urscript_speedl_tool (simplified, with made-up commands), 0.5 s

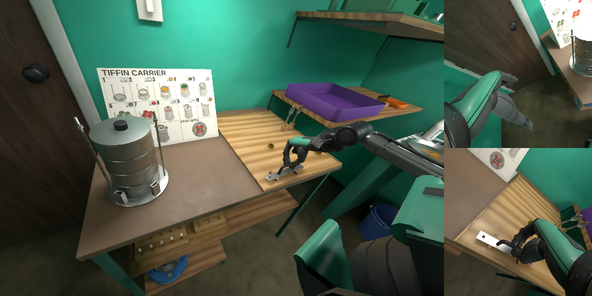R 290 372 413, 0 100 -1, -41 1 91, 6, tips 15 34 124, 23 54 126, 6 56 125, -10 40 60, -21 40 54. L -411 158 75, 0 100 0, 57 0 -82, 96, tips 15 12 123, 21 -106 124, 4 -106 125, -13 -107 122, -28 -104 102. Base. Head -35 29. Camera 440, 7 62 78, 99 -12 0

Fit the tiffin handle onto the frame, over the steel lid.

right: speedl(in_tool([0.052, 0.077, -0.107, 0.00, 0.00, 0.00]), a=5)
right: rq_move(255)
right: set_thumb([0.000, 0.000, 0.000])
right: set_index([0.000, 0.000, 0.000])
right: set_middle([0.000, 0.000, 0.000])
right: set_ring([0.000, 0.003, -0.005])
right: set_little([-0.001, 0.001, -0.004])
left: speedl(in_tool([0.000, 0.000, 0.000, 0.00, 0.00, 0.00]), a=5)
left: rq_move(0)
left: set_thumb([0.000, 0.000, 0.000])
left: set_index([0.000, 0.000, 0.000])
left: set_middle([0.000, 0.000, 0.000])
left: set_ring([0.000, 0.000, 0.000])
left: set_little([0.000, 0.000, 0.000])
set_base([0.000, 0.000, 0.000])
set_head([0.00, 0.00])
